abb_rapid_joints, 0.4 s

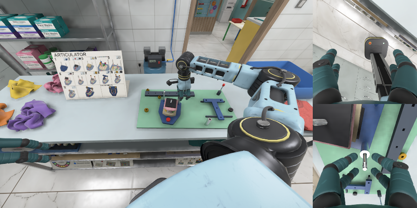R joints 63 79 -68 104 -101 93 -127, 419 -431 100, -7 -12 -99, 87 -49 0, 28, tips 19 -22 132, 19 22 131, -19 21 131, -19 -22 131. L joints 125 65 -100 128 -65 98 -27, 350 216 275, 0 0 -100, 0 -100 0, 112, tips 19 66 131, 19 -66 131, -19 -66 131, -19 66 131. Torso joints 738. Base. Head -33 50. Camera 118 -43 574, 54 -35 -76, -55 -84 0
T_ROB_R: MoveAbsJ [62.9,79.3,-68.0,103.8,-100.5,93.0,-126.8], vmax, fine, tool0;
T_ROB_R: g_MoveTo 27.5;
T_ROB_R: Set_thumb [19.0,-22.1,131.5];
T_ROB_R: Set_index [18.6,21.6,130.8];
T_ROB_R: Set_middle [-18.6,21.3,131.0];
T_ROB_R: Set_ring [-18.6,-21.6,131.0];
T_ROB_L: MoveAbsJ [124.6,64.9,-100.3,127.7,-65.5,97.9,-26.8], vmax, fine, tool0;
T_ROB_L: g_MoveTo 111.7;
T_ROB_L: Set_thumb [18.6,66.1,131.0];
T_ROB_L: Set_index [18.6,-66.1,131.0];
T_ROB_L: Set_middle [-18.6,-66.1,131.0];
T_ROB_L: Set_ring [-18.6,66.1,131.0];
Set_torso [737.9];
Set_base [0.0,0.0,0.0];
Set_head [-33.2,49.7];

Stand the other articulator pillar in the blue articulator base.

T_ROB_R: MoveAbsJ [63.4,79.2,-67.7,103.7,-100.2,93.9,-126.9], vmax, fine, tool0;
T_ROB_R: g_MoveTo 27.7;
T_ROB_R: Set_index [18.6,21.7,130.7];
T_ROB_R: Set_middle [-18.6,21.7,131.1];
T_ROB_R: Set_ring [-18.6,-21.6,130.3];
